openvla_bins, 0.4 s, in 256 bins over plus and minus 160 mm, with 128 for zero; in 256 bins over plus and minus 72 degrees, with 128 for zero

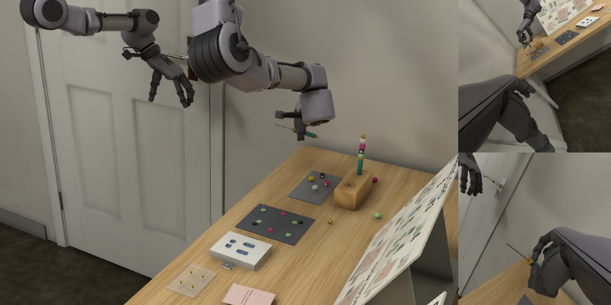R 184 -53 1451, -6 65 75, 12 -75 66, 0, tips 14 35 108, 22 55 109, 5 44 63, -12 43 56, -28 40 51. L -181 -157 1657, -1 91 42, -94 -15 31, 96, tips 15 12 123, 26 -105 124, 5 -106 125, -16 -106 122, -40 -102 103. Base. Camera 699, 1 -91 -42

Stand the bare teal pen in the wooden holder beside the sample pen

151 129 100 132 135 169 0 128 128 128 128 128 128 128 128 128 128 128 128 128 128 128 128 128 128 128 128 128 255 128 128 128 128 128 128 128 128 128 128 128 128 128 128 128 128 128 128
